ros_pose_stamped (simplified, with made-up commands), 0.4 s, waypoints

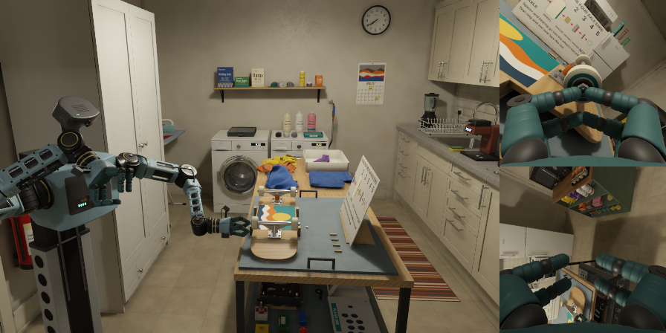R 540 -228 392, 79 0 -61, -57 -36 -74, 30, tips 19 -23 109, 19 23 109, -19 23 109, -19 -23 109. L 626 351 93, 92 38 0, 28 -68 67, 3, tips 19 10 108, 19 -10 109, -19 -6 107, -19 5 107. Base. Camera 1278 -896 738, -45 85 -26, 89 46 -1
right_pose: {position: {x: 0.5400, y: -0.2282, z: 0.3920}, orientation: {x: -0.741, y: 0.506, z: -0.364, w: 0.249}}
right_gripper: {position: 0.0299}
right_thumb: {thumb_x: 0.0186, thumb_y: -0.0229, thumb_z: 0.1088}
right_index: {index_x: 0.0186, index_y: 0.0233, index_z: 0.1091}
right_middle: {middle_x: -0.0186, middle_y: 0.0232, middle_z: 0.1092}
right_ring: {ring_x: -0.0186, ring_y: -0.0230, ring_z: 0.1089}
left_pose: {position: {x: 0.6263, y: 0.3509, z: 0.0932}, orientation: {x: 0.597, y: 0.378, z: 0.697, w: 0.120}}
left_gripper: {position: 0.0031}
left_thumb: {thumb_x: 0.0186, thumb_y: 0.0098, thumb_z: 0.1084}
left_index: {index_x: 0.0186, index_y: -0.0095, index_z: 0.1087}
left_middle: {middle_x: -0.0186, middle_y: -0.0055, middle_z: 0.1071}
left_ring: {ring_x: -0.0186, ring_y: 0.0053, ring_z: 0.1072}
base: {forward: 0.0000, left: 0.0000, turn_left: 0.000}

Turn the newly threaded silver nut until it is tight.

right_pose: {position: {x: 0.5400, y: -0.2280, z: 0.3921}, orientation: {x: -0.741, y: 0.506, z: -0.364, w: 0.250}}
right_gripper: {position: 0.0303}
right_thumb: {thumb_x: 0.0186, thumb_y: -0.0228, thumb_z: 0.1084}
right_index: {index_x: 0.0186, index_y: 0.0232, index_z: 0.1092}
right_middle: {middle_x: -0.0186, middle_y: 0.0235, middle_z: 0.1098}
right_ring: {ring_x: -0.0186, ring_y: -0.0233, ring_z: 0.1090}
left_pose: {position: {x: 0.6222, y: 0.3629, z: 0.0876}, orientation: {x: 0.697, y: 0.132, z: 0.690, w: -0.144}}
left_gripper: {position: 0.0000}
left_thumb: {thumb_x: 0.0186, thumb_y: 0.0029, thumb_z: 0.1035}
left_index: {index_x: 0.0186, index_y: 0.0016, index_z: 0.1006}
left_middle: {middle_x: -0.0186, middle_y: 0.0023, middle_z: 0.1012}
left_ring: {ring_x: -0.0186, ring_y: -0.0025, ring_z: 0.1013}
base: {forward: -0.0001, left: 0.0000, turn_left: 0.000}
